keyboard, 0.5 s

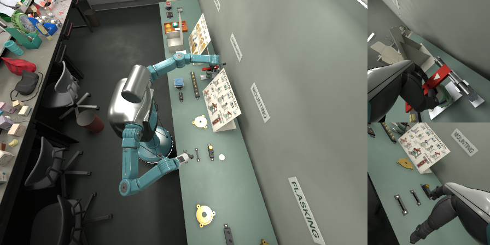R -39 999 214, 0 100 0, 86 0 51, 96, tips 15 -12 123, 21 106 124, 4 106 125. L 218 1059 1070, 0 100 0, 12 0 -99, 12, tips 18 -28 106, 18 -65 108, 6 -45 63. Base. Camera 1168, -3 90 44, 100 3 0

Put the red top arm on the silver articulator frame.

L> f1 x12
